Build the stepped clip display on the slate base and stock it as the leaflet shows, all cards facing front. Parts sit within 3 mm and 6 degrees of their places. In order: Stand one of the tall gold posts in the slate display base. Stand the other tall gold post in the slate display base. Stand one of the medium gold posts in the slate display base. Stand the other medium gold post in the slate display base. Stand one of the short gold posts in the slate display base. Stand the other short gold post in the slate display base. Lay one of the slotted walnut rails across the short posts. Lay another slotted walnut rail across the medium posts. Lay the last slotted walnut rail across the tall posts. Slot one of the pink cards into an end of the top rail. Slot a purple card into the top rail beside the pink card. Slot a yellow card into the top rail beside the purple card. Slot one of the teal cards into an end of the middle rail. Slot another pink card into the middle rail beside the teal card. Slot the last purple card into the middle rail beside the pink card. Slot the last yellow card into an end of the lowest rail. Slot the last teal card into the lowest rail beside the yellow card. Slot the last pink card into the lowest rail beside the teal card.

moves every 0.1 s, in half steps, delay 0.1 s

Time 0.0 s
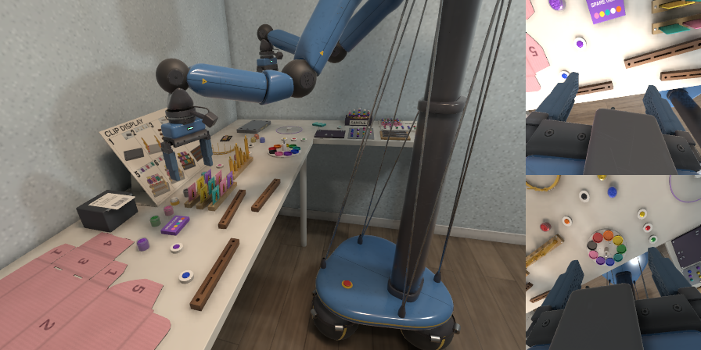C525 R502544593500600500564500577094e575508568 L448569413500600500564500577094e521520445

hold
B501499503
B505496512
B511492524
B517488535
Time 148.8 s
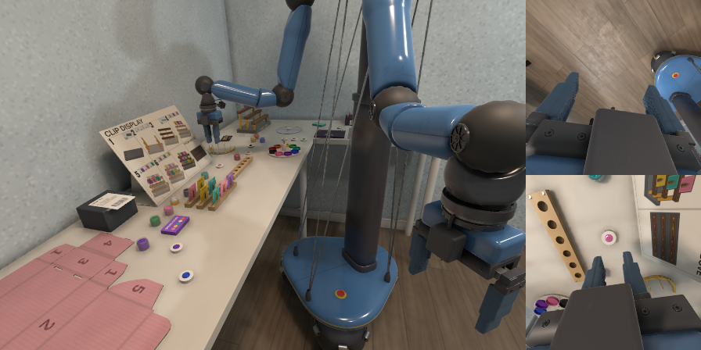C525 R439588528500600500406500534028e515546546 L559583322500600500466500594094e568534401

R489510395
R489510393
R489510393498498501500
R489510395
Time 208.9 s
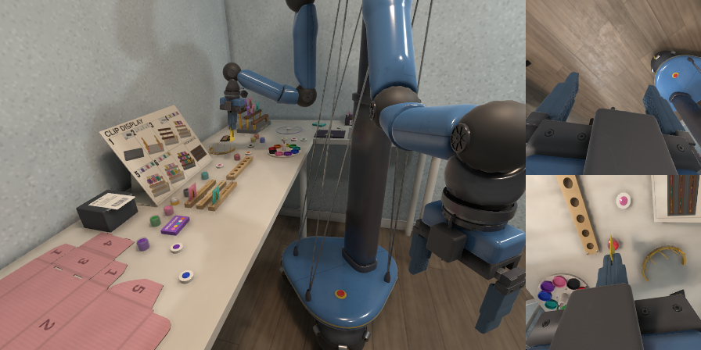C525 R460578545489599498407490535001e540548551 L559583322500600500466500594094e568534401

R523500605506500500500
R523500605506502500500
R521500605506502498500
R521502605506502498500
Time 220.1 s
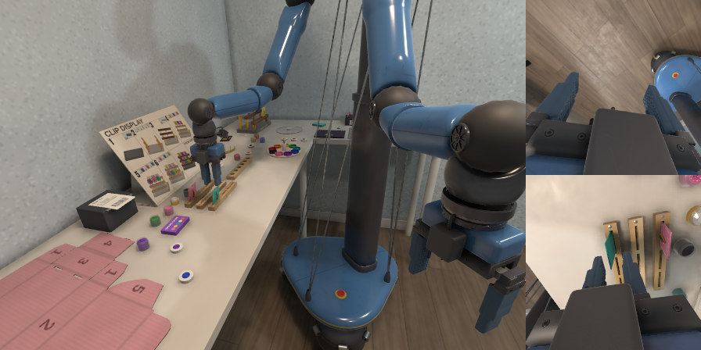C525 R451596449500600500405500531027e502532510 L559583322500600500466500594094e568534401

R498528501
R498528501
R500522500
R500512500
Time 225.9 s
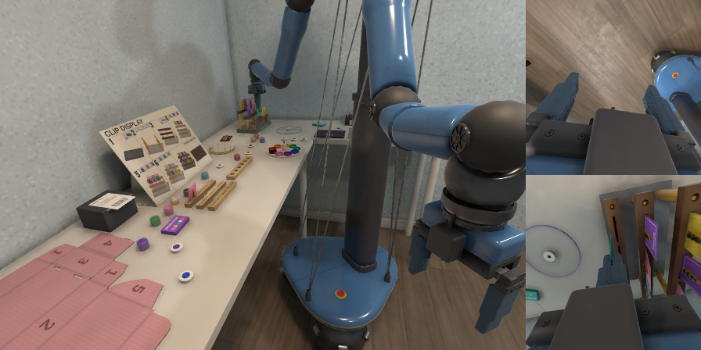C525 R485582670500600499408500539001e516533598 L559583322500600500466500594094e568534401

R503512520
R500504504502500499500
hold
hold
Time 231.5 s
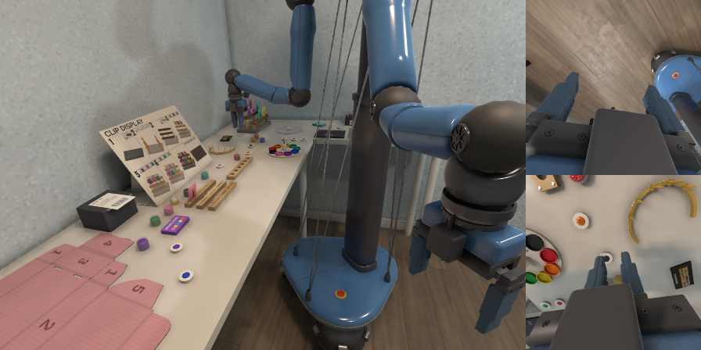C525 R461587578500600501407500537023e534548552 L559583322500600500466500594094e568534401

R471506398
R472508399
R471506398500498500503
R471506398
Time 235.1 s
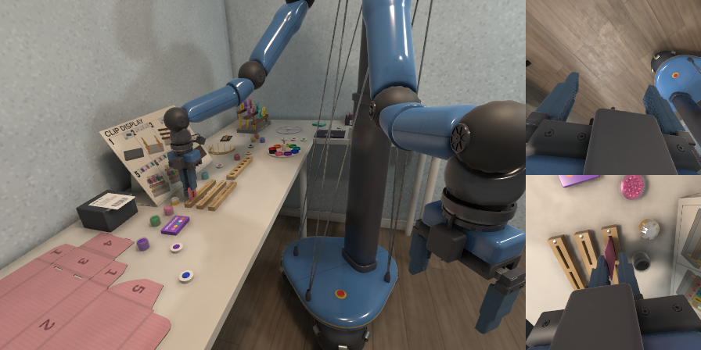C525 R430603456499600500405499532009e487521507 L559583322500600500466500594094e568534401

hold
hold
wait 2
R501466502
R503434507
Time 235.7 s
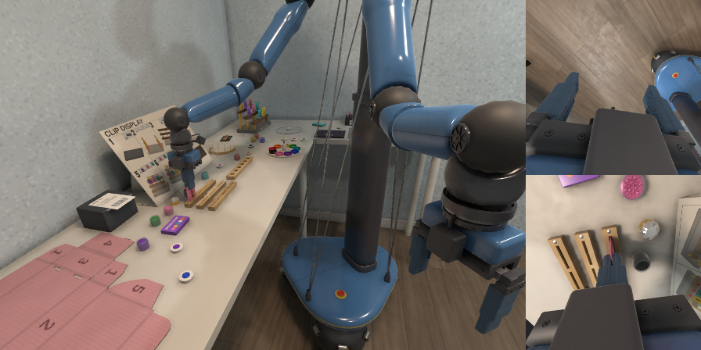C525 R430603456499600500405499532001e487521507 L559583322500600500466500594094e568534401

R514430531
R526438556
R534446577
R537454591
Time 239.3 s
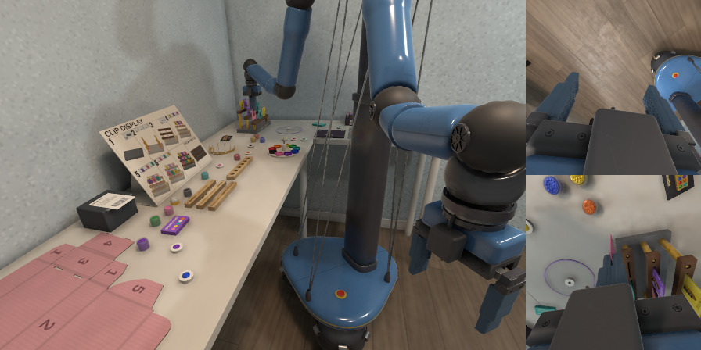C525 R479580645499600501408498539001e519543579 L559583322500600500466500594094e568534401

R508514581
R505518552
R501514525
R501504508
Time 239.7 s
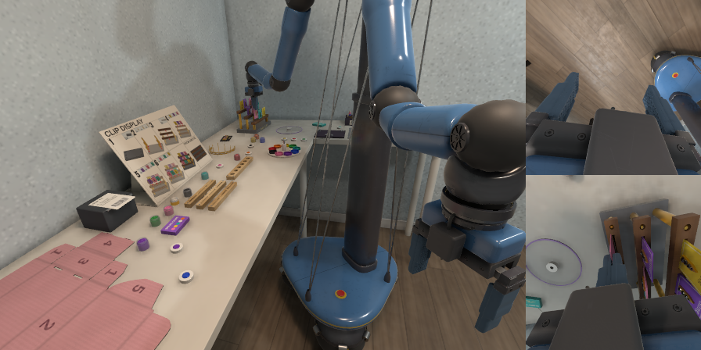C525 R481583663500600500408500540001e516536592 L559583322500600500466500594094e568534401

hold
R500500500
hold
R500504500
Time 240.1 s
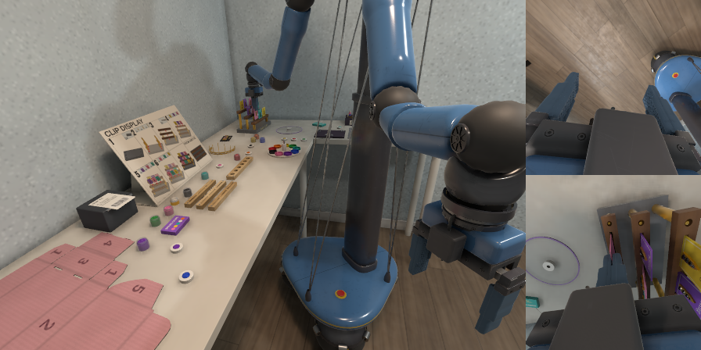C525 R481584664500600500408500540001e516536592 L559583322500600500466500594094e568534401

R500508500
R500510500
R500510500
R500510500
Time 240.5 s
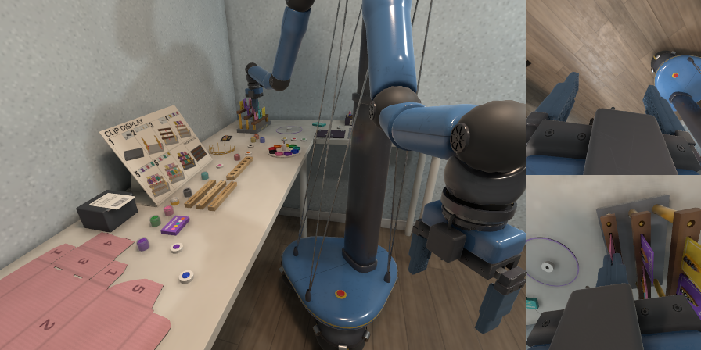C525 R481586664500600500408500540001e516536592 L559583322500600500466500594094e568534401

R500512500
R500512500
R500510500500500500510
R500506500500500500507
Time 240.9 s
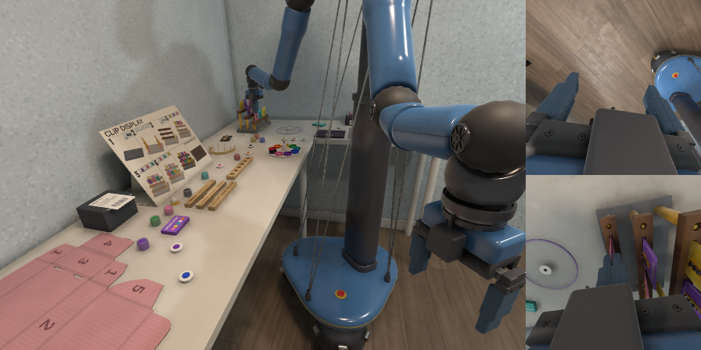C525 R481588664500600500408500540001e516536592 L559583322500600500466500594094e568534401

hold
hold
hold
hold
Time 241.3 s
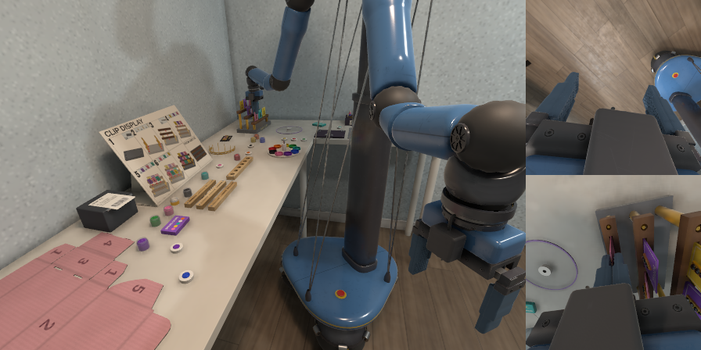C525 R481589664500600500408500540005e516536592 L559583322500600500466500594094e568534401

hold
R494500502
R491500504
R493500505
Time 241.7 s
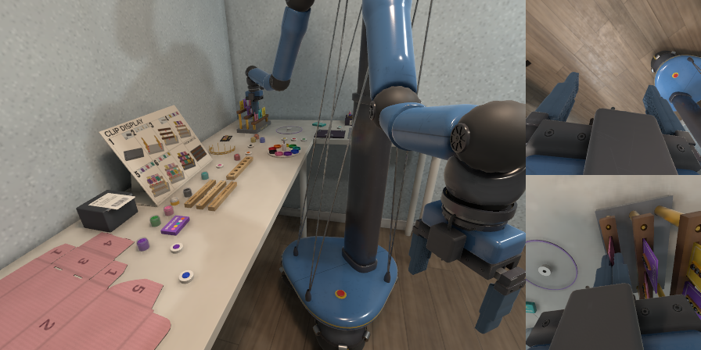C525 R480589664500600500408500540005e515536592 L559583322500600500466500594094e568534401

R494500502
hold
hold
R506500498
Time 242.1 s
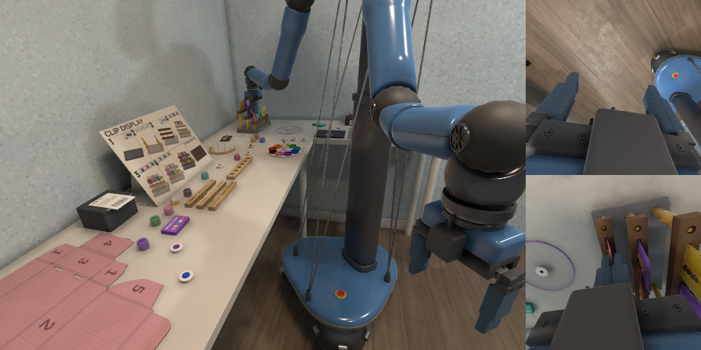C525 R479589664500600500408500540005e515535593 L559583322500600500466500594094e568534401

R509500496
R509500496
R507498497
hold
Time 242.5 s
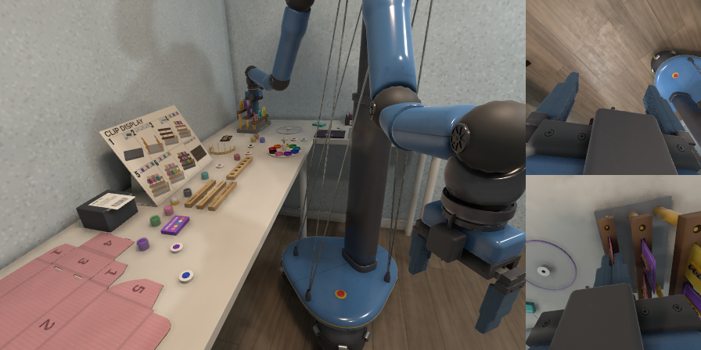C525 R480589664500600500408500540005e515536592 L559583322500600500466500594094e568534401

R502500499
R502500499
R503494501500500500515
R501466502
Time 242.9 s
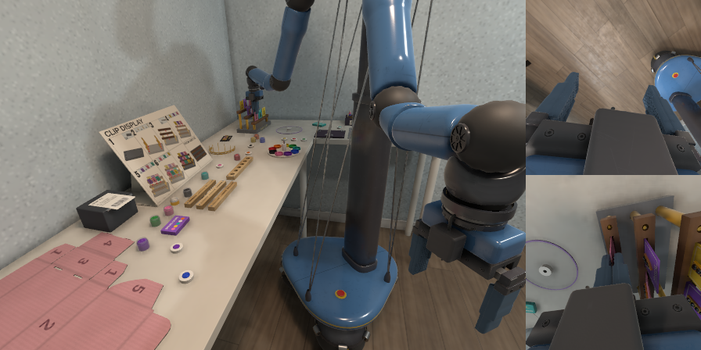C525 R481589663500600500408500540005e516536592 L559583322500600500466500594094e568534401

R498438507501500502518
R496428534
R494434562498500501510
R492460585
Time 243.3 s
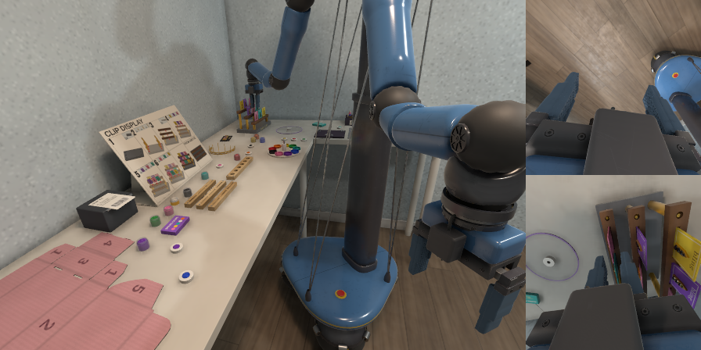C525 R481578667499600501408499540023e515534595 L559583322500600500466500594094e568534401

R491488593
R493504576
R495512547502500499500
R497510520
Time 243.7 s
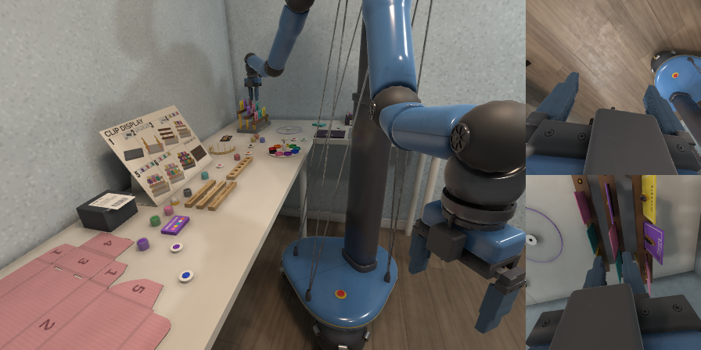C525 R479573685499600499408500540026e510520612 L559583322500600500466500594094e568534401

R500502504502500499503
hold
hold
hold
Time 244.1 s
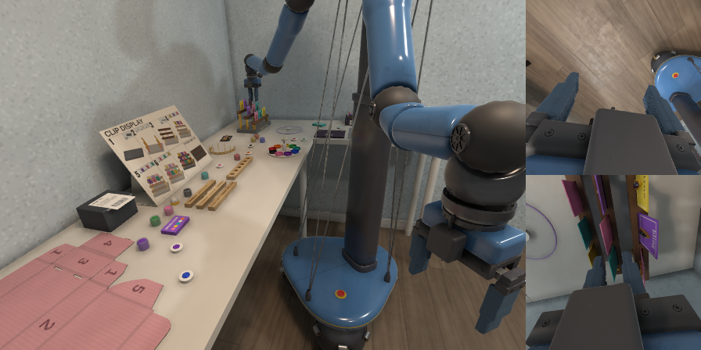C525 R478574687500600500408500540026e509518614 L559583322500600500466500594094e568534401

R500500500500500500503
R500500500
hold
hold
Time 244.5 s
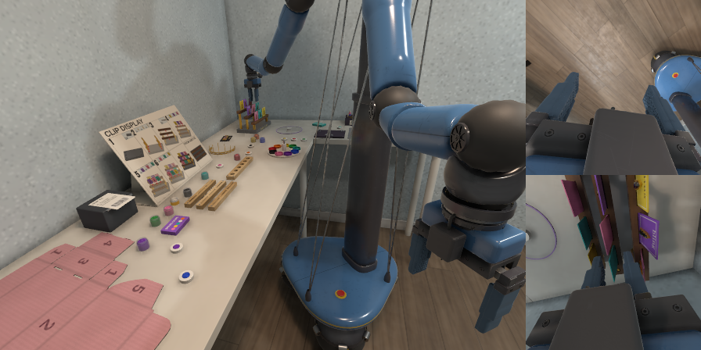C525 R478575687500600500408500540029e509518614 L559583322500600500466500594094e568534401

R500512500
R501526502
R501530502
R500524500
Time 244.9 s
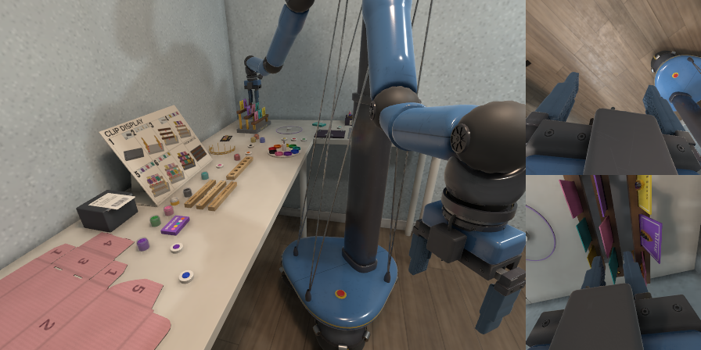C525 R478577687500600500408500540029e509518614 L559583322500600500466500594094e568534401

R500514500
hold
hold
R501498497500500500479
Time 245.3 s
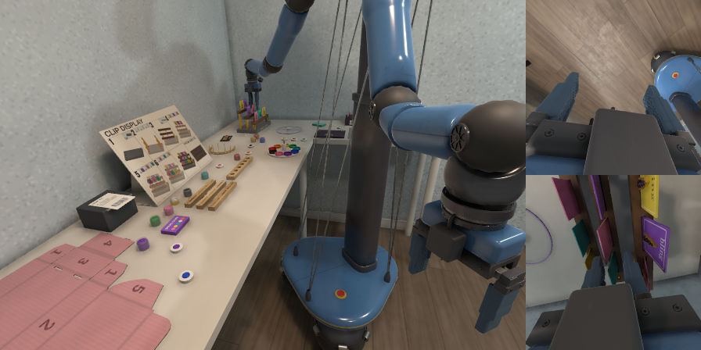C525 R478581688500600500408500540029e509517614 L559583322500600500466500594094e568534401

hold
R500500500
hold
hold
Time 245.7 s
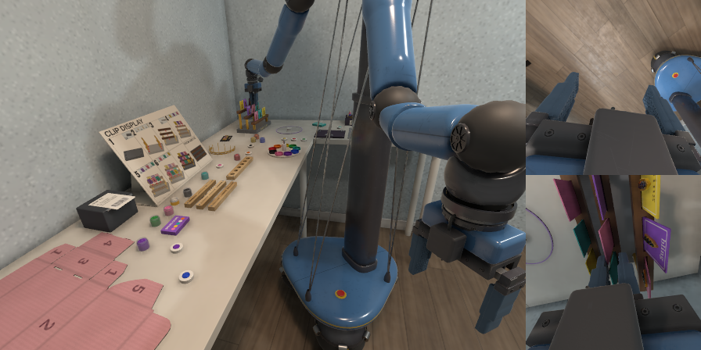C525 R479581687500600500408500540009e509518614 L559583322500600500466500594094e568534401

hold
hold
hold
hold
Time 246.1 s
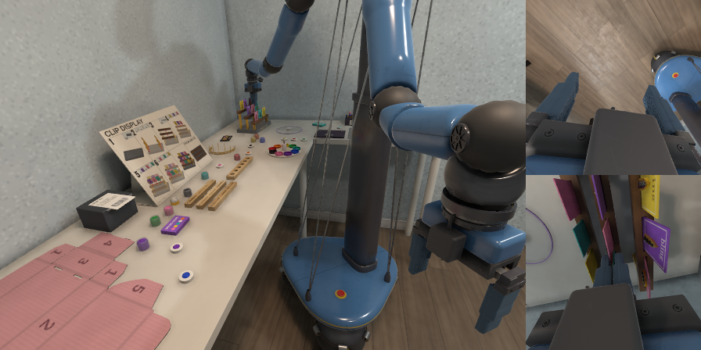C525 R478581687500600500408500540006e509518614 L559583322500600500466500594094e568534401

R498500501
R495500504
R491498505
R491500504
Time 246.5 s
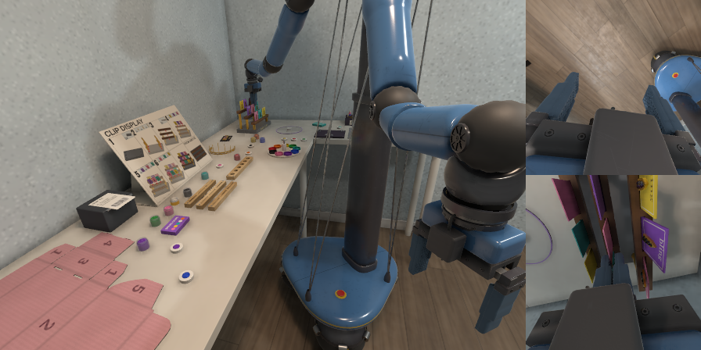C525 R478581688500600500408500540006e509517614 L559583322500600500466500594094e568534401

R494500502
hold
hold
R504500499
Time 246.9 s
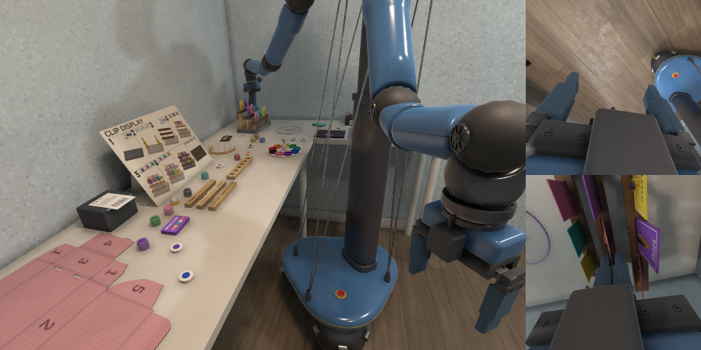C525 R477581688500600500408500540006e508516615 L559583322500600500466500594094e568534401

R509500495
R509500496
R507498497
R506500498
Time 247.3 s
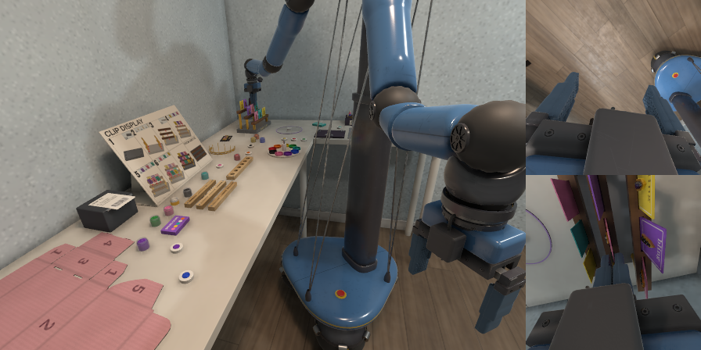C525 R478581688500600500408500540006e509517614 L559583322500600500466500594094e568534401

R504500499
hold
R502496499500500500514
R502476499
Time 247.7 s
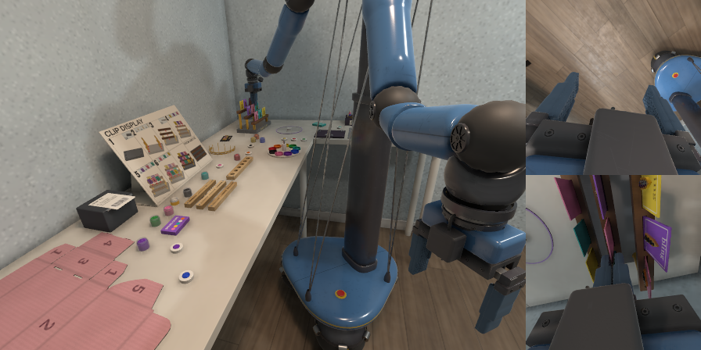C525 R479581687500600500408500540006e510518614 L559583322500600500466500594094e568534401

R500452500
R494434502
R483430506500500500511
R463450516
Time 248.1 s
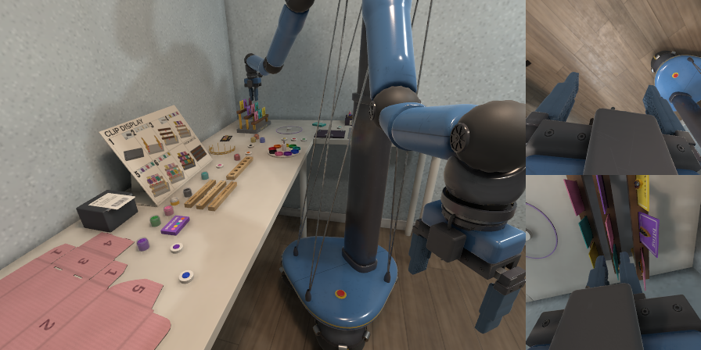C525 R478572687500600500408500540020e509518614 L559583322500600500466500594094e568534401

R449478524
R455500522
R471512513
R487510505
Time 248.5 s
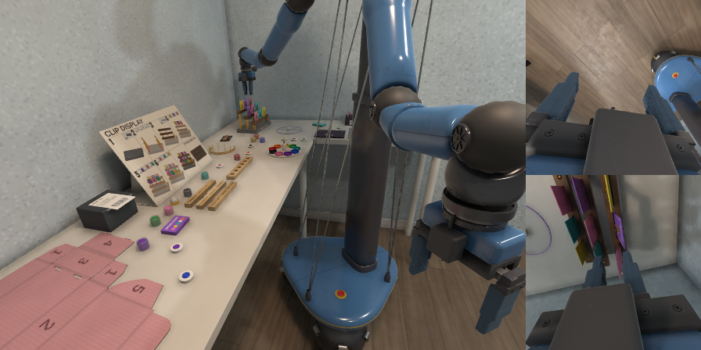C525 R470565692500600500408500540027e504508619 L559583322500600500466500594094e568534401

hold
hold
hold
R502514499
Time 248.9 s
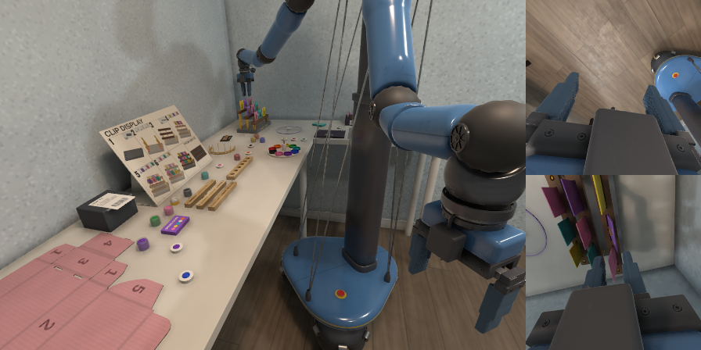C525 R468566692500600500408500540027e502506620 L559583322500600500466500594094e568534401

R502528499
R500530500
R500524500
R500512500
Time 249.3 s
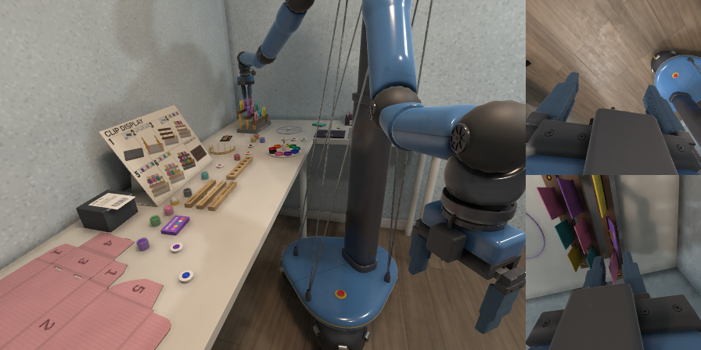C525 R468571692500600500408500540027e503506620 L559583322500600500466500594094e568534401

hold
hold
R500500500500500500481
hold
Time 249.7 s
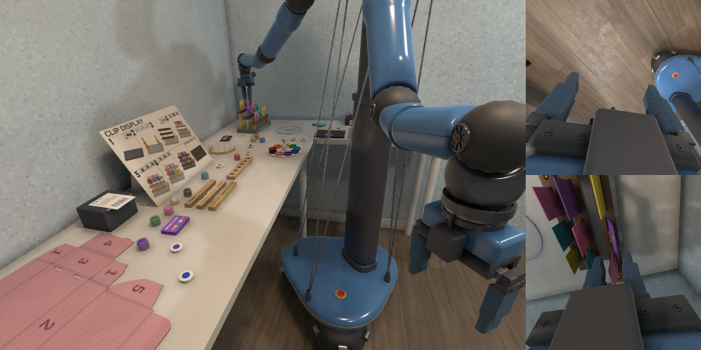C525 R468573692500600500408500540027e502506620 L559583322500600500466500594094e568534401

hold
hold
hold
hold
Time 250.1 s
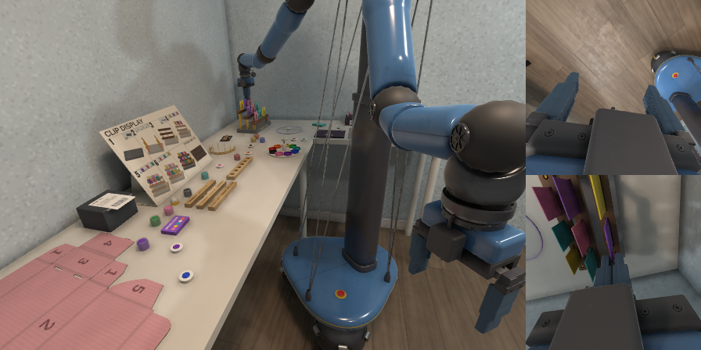C525 R468573692500600500408500540006e502506620 L559583322500600500466500594094e568534401

hold
hold
hold
R496500501
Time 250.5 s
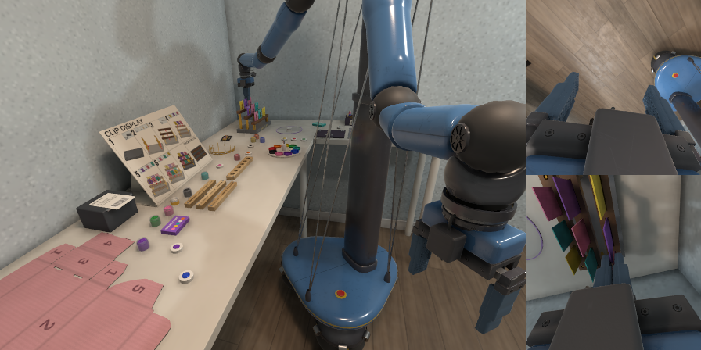C525 R468573692500600500408500540006e502506620 L559583322500600500466500594094e568534401

R491500504
R491498504
R494498502
hold
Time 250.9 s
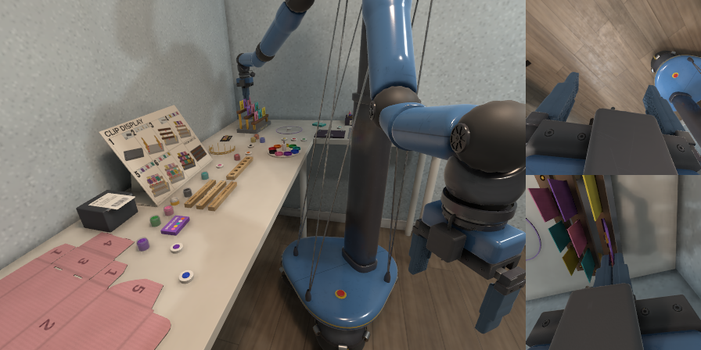C525 R466573693500600500408500540006e501503621 L559583322500600500466500594094e568534401

hold
R506500500
R509500496
R509500496
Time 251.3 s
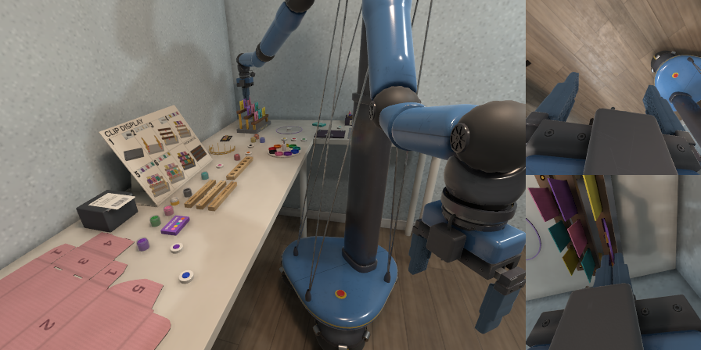C525 R467573693500600500408500540006e501504621 L559583322500600500466500594094e568534401

R507498497
hold
R504500499
hold
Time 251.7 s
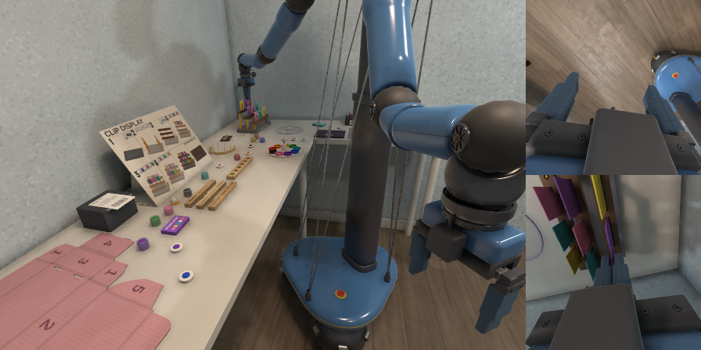C525 R468573692500600500408500540006e503506620 L559583322500600500466500594094e568534401

R502496499500500500519
R504470500
R511442500500500500540
R532426500500500500540
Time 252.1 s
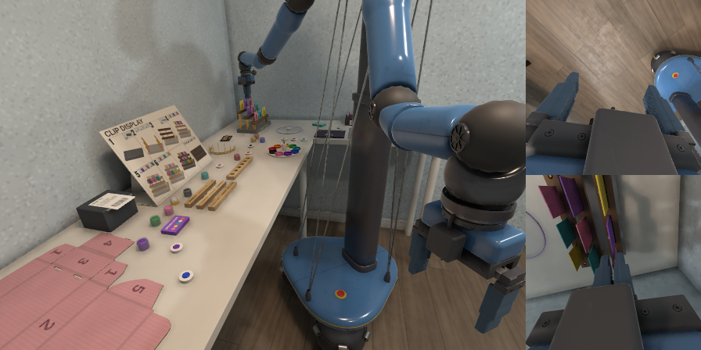C525 R469568692500600500408500540015e503507620 L559583322500600500466500594094e568534401

R556422502498500501540
R563424503498500501540
R559428503500500500540
R548452501500500500528
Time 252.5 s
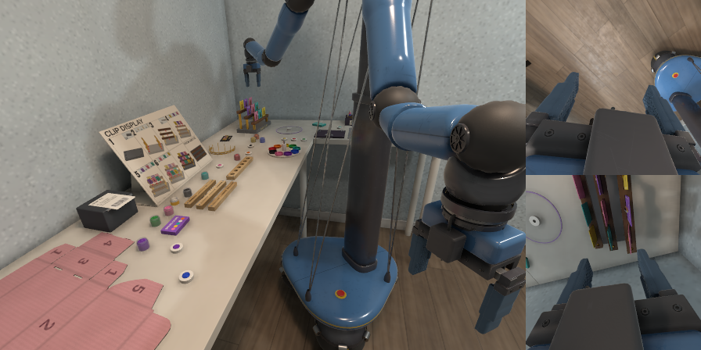C525 R480551693499600500408499540073e508510620 L559583322500600500466500594094e568534401

R533476502
R515492501
hold
hold
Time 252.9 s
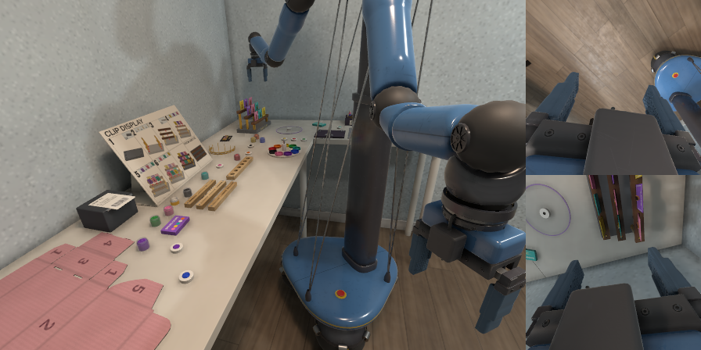C525 R486546693499600500408499540094e512511620 L559583322500600500466500594094e568534401

hold
R477512490500500500485
R451526478500500500462
R432538468
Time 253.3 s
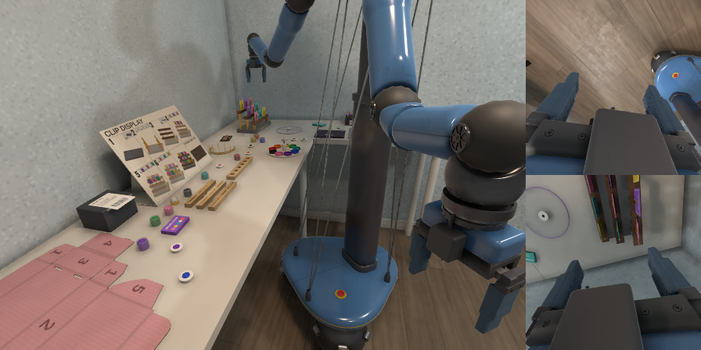C525 R483548691499600500408499540094e511511620 L559583322500600500466500594094e568534401

R424542465499500498460
R422544464500500500460
R428540468500500500461
R450536476
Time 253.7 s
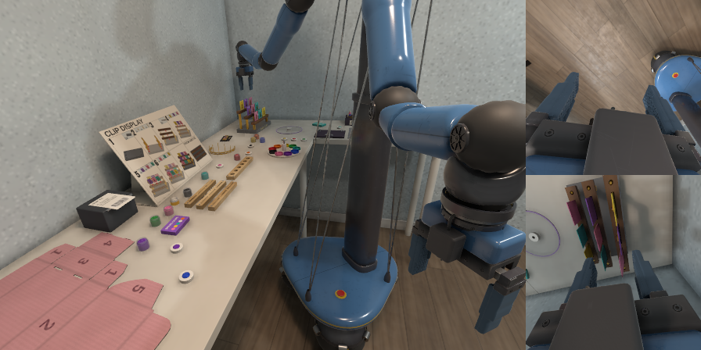C525 R466558683500600500408500540045e504514615 L559583322500600500466500594094e568534401

R472528487
R487516494
R497504499
hold
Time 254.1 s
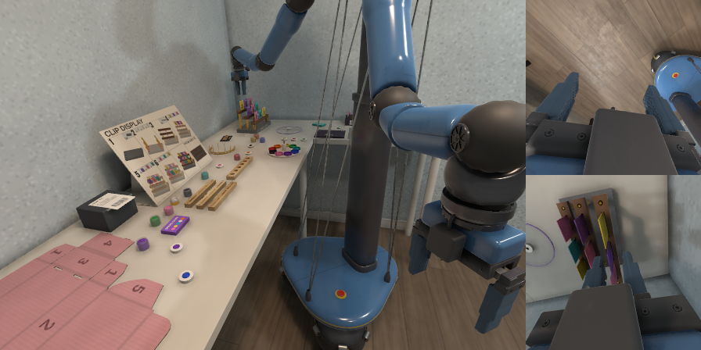C525 R461563681500600500408500540028e500514612 L559583322500600500466500594094e568534401

hold
hold
B493497500
B481491500
B469485500
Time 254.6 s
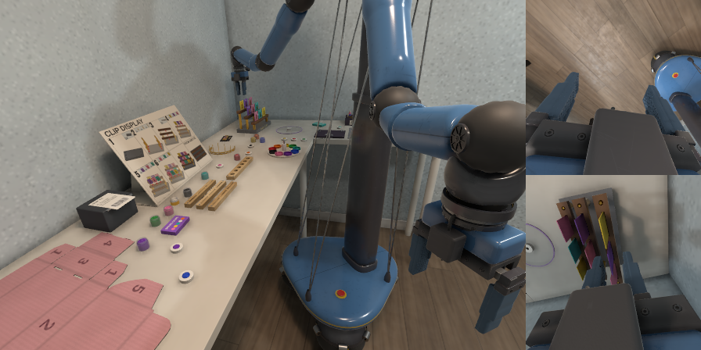C525 R461563681500600500408500540028e501514613 L560583322500600500466500594094e569534401

B463482500
B464482500
B470485500
B482491500
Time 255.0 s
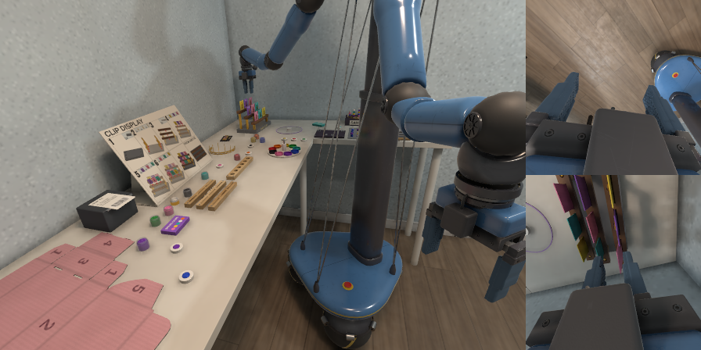C525 R473563694500600500408500540028e512514625 L572583335500600500466500594094e580534413

hold
R486494486502500499500
hold
hold
